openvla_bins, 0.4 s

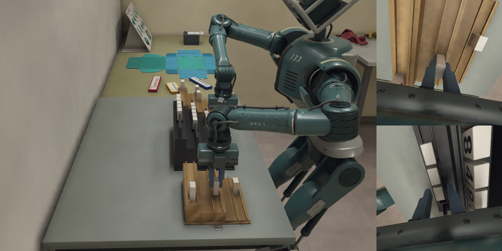R 130 -5 1574, -2 89 45, -100 1 -5, 30. L 81 167 1169, -2 90 44, 100 0 5, 15. Base. Camera 758, 2 -89 -45

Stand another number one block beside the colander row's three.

120 75 139 128 128 128 69 136 87 160 128 128 128 0 128 128 128
